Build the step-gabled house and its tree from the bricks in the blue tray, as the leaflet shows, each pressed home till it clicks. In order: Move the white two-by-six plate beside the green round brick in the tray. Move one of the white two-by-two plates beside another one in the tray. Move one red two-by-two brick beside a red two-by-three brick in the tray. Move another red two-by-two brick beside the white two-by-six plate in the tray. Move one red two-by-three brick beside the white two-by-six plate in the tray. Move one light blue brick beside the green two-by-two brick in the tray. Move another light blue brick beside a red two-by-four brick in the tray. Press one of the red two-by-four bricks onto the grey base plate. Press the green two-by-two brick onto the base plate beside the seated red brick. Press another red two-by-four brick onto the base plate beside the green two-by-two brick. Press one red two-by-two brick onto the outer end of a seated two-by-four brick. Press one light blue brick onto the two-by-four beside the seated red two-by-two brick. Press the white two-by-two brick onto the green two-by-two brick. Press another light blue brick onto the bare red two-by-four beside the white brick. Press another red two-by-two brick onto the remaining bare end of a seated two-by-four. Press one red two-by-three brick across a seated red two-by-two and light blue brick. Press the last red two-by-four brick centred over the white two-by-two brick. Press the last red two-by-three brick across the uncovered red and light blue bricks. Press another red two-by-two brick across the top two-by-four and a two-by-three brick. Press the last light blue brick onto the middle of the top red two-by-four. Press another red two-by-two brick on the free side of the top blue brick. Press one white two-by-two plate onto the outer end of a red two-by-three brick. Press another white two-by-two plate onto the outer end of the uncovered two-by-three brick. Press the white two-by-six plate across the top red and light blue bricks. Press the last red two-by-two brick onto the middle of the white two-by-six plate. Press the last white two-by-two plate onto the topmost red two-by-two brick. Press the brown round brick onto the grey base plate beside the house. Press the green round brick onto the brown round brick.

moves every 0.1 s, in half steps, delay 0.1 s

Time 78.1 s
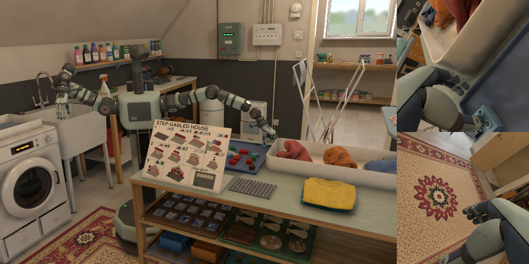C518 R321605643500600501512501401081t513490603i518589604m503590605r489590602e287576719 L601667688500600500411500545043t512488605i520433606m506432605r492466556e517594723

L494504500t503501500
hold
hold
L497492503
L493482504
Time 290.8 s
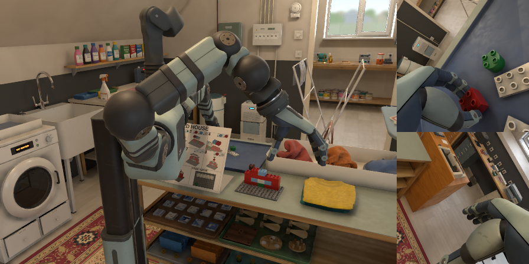C518 R549567400499600500599501489081t513490603i518589604m503590605r489590602e468539384 L530665688500600500451500413026t513481604i520442605m506442605r492465548e501566619

L529426457
L543434437
L550450423500498500500
L553464415
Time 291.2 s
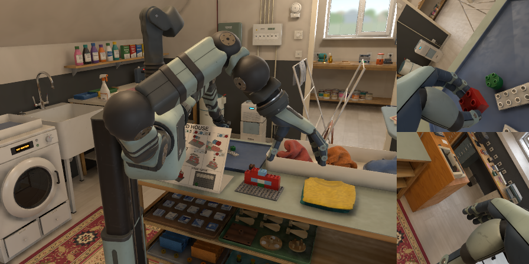C518 R549567400499600500599501489081t513490603i518589604m503590605r489590602e468539384 L537650678500600500451501413026t513481604i520442605m506442605r492464547e509550610

L553476410
L552484407e526454450
L549490407498498499500e525462451
L548492406
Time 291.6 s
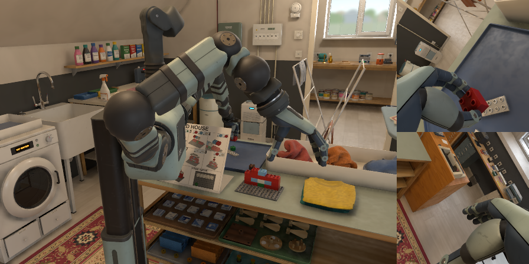C518 R549567400499600500599501489081t513490603i518589604m503590605r489590602e468539384 L550644656501600500452501412026t513481604i520442605m506442605r492464547e515541599

L546496402
L544500401
L544500401
L540502400t503482495
